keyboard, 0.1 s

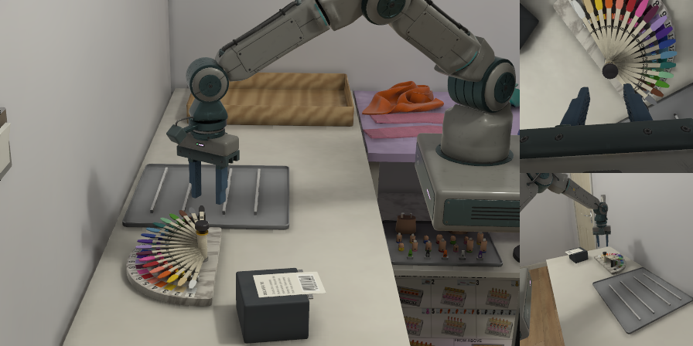R -95 651 1507, -1 100 0, -85 -1 53, 45. Base. Camera 806, 0 37 93, 100 0 0

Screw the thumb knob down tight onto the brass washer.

> d23 r7 w12
